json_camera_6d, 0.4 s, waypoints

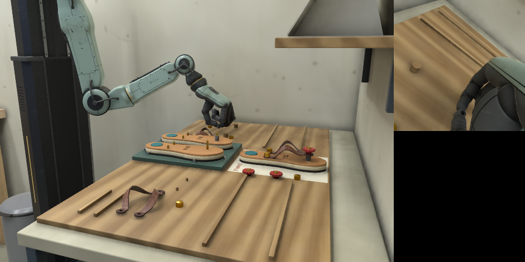R 82 -12 1292, 1 97 25, 94 8 -33, 0, tips 23 42 128, 25 69 131, 8 52 81, -13 49 72. Base. Camera 343, 0 -97 -25
{"arm": {"position": [0.082, -0.012, 1.292], "rotation": [0.340, -0.242, 0.909, 0.940, 0.078, -0.331], "gripper": 0.000, "thumb": [0.023, 0.042, 0.128], "index": [0.025, 0.069, 0.131], "middle": [0.008, 0.052, 0.081], "ring": [-0.013, 0.049, 0.072]}, "base": [0.000, 0.000, 0.000]}

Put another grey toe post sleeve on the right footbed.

{"arm": {"position": [0.067, -0.026, 1.204], "rotation": [0.342, -0.241, 0.908, 0.940, 0.080, -0.332], "gripper": 0.000, "thumb": [0.023, 0.045, 0.127], "index": [0.025, 0.065, 0.129], "middle": [0.008, 0.053, 0.076], "ring": [-0.013, 0.051, 0.068]}, "base": [0.000, 0.000, 0.000]}
